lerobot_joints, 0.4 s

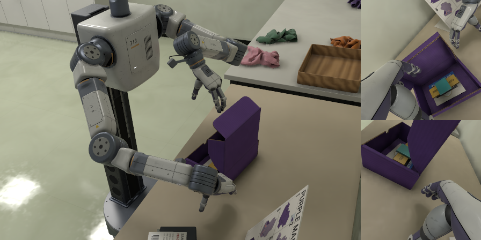R joints 49 35 -38 59 87 -89 -69, 586 -275 76, -17 2 -98, 17 98 -1, 96, tips 15 -12 123, 21 106 124, 5 106 125, -13 107 122, -28 103 103. L joints 69 11 -66 119 44 -115 78, 437 -41 268, -7 1 -100, -99 13 7, 96, tips 15 13 123, 23 -106 124, 6 -106 125, -10 -40 66, -21 -39 59. Torso joints 720. Base. Camera 984 -989 964, -47 67 -57, 84 54 -7
{"right_j1.pos": 49.3, "right_j2.pos": 35.1, "right_j3.pos": -37.5, "right_j4.pos": 58.7, "right_j5.pos": 87.0, "right_j6.pos": -89.3, "right_j7.pos": -68.7, "right_grip.pos": 100, "right_thumb_x.pos": 14.9, "right_thumb_y.pos": -12.4, "right_thumb_z.pos": 122.9, "right_index_x.pos": 20.8, "right_index_y.pos": 105.6, "right_index_z.pos": 123.9, "right_middle_x.pos": 4.5, "right_middle_y.pos": 106.2, "right_middle_z.pos": 125.3, "right_ring_x.pos": -12.7, "right_ring_y.pos": 106.7, "right_ring_z.pos": 121.7, "right_little_x.pos": -27.7, "right_little_y.pos": 103.2, "right_little_z.pos": 102.9, "left_j1.pos": 69.3, "left_j2.pos": 10.6, "left_j3.pos": -65.9, "left_j4.pos": 119.2, "left_j5.pos": 43.8, "left_j6.pos": -114.9, "left_j7.pos": 78.2, "left_grip.pos": 100, "left_thumb_x.pos": 14.9, "left_thumb_y.pos": 12.6, "left_thumb_z.pos": 122.8, "left_index_x.pos": 23.5, "left_index_y.pos": -106.0, "left_index_z.pos": 124.2, "left_middle_x.pos": 6.4, "left_middle_y.pos": -106.0, "left_middle_z.pos": 125.4, "left_ring_x.pos": -9.8, "left_ring_y.pos": -40.1, "left_ring_z.pos": 65.8, "left_little_x.pos": -21.1, "left_little_y.pos": -39.3, "left_little_z.pos": 59.3, "t1.pos": 720.0, "forward.pos": 0.0, "left.pos": 0.0, "turn_left.pos": 0.0}

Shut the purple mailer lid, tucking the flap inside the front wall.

{"right_j1.pos": 49.3, "right_j2.pos": 35.0, "right_j3.pos": -37.5, "right_j4.pos": 58.5, "right_j5.pos": 86.9, "right_j6.pos": -89.3, "right_j7.pos": -68.8, "right_grip.pos": 100, "right_thumb_x.pos": 14.9, "right_thumb_y.pos": -12.4, "right_thumb_z.pos": 123.0, "right_index_x.pos": 20.9, "right_index_y.pos": 106.3, "right_index_z.pos": 124.2, "right_middle_x.pos": 4.4, "right_middle_y.pos": 105.5, "right_middle_z.pos": 125.6, "right_ring_x.pos": -12.6, "right_ring_y.pos": 106.5, "right_ring_z.pos": 121.5, "right_little_x.pos": -28.1, "right_little_y.pos": 103.9, "right_little_z.pos": 102.6, "left_j1.pos": 86.8, "left_j2.pos": 11.8, "left_j3.pos": -71.8, "left_j4.pos": 101.0, "left_j5.pos": 61.8, "left_j6.pos": -101.7, "left_j7.pos": 74.0, "left_grip.pos": 100, "left_thumb_x.pos": 14.9, "left_thumb_y.pos": 12.7, "left_thumb_z.pos": 123.3, "left_index_x.pos": 23.4, "left_index_y.pos": -106.0, "left_index_z.pos": 124.2, "left_middle_x.pos": 6.3, "left_middle_y.pos": -105.9, "left_middle_z.pos": 125.8, "left_ring_x.pos": -9.9, "left_ring_y.pos": -40.0, "left_ring_z.pos": 65.4, "left_little_x.pos": -21.7, "left_little_y.pos": -39.5, "left_little_z.pos": 59.4, "t1.pos": 720.8, "forward.pos": 0.0, "left.pos": 0.2, "turn_left.pos": 0.0}
